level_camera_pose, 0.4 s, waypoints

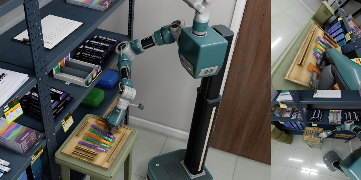R -43 1312 1335, -8 100 5, -51 0 -86, 13, tips 17 27 106, 18 66 107, 6 43 74, -10 40 66, -22 39 60. Base. Camera 1536, 3 61 79, 100 -5 0
R489828584492600505449500414013t500500500i500500500m500500500r500500500l500500500 B500500500

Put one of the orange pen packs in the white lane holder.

R487829579491600503440497420013t501501500i500501501
